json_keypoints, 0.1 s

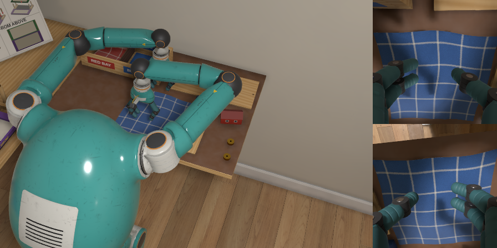R 364 -58 96, 0 0 -100, 5 100 0, 44, tips 0 -31 146, 12 30 147, -12 30 147. L 537 -59 96, -1 0 -100, -3 -100 0, 44, tips 0 31 145, 12 -30 147, -12 -30 146. Base. Camera -665 -537 1349, 63 19 -75, 33 -94 4
{"right": {"points": [363.3, -57.7, 216.0, 362.2, -89.8, 96.0, 365.1, -26.2, 95.9], "thumb": [0.0, -31.1, 145.6], "index": [11.5, 29.8, 146.6], "middle": [-11.5, 29.6, 146.8]}, "left": {"points": [537.7, -58.6, 215.5, 535.5, -90.9, 95.6, 537.6, -26.7, 95.4], "thumb": [0.0, 31.2, 145.3], "index": [11.5, -30.1, 146.7], "middle": [-11.5, -30.1, 146.2]}, "base": [0.0, 0.0, 0.000]}

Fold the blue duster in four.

{"right": {"points": [363.9, -59.0, 171.9, 363.3, -91.1, 52.0, 365.6, -27.3, 51.9], "thumb": [0.0, -31.3, 145.5], "index": [11.5, 29.9, 146.6], "middle": [-11.5, 29.7, 146.7]}, "left": {"points": [538.5, -58.7, 172.5, 536.6, -91.2, 52.6, 538.6, -26.9, 52.4], "thumb": [0.0, 31.3, 145.2], "index": [11.5, -29.9, 146.6], "middle": [-11.5, -30.2, 146.2]}, "base": [0.2, 0.2, 0.000]}
